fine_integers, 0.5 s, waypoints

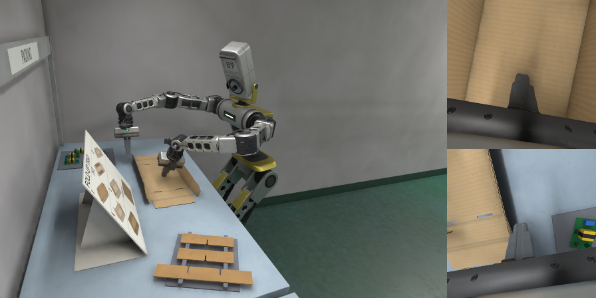R 609 -113 68, 1 24 -97, 99 -11 -2, 0. L 494 80 18, 16 -45 -88, -96 11 -24, 0. Base. Camera 901 1179 615, -51 -78 -36, -85 52 9
60870,-11278,6763,-22060,-19681,-2437,0,49359,7971,1771,18613,-22130,6884,0,0,0,0

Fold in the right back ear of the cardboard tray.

58786,-13828,2292,-22139,-19692,-2704,18,49358,7764,279,18628,-22087,6672,0,7,10,4
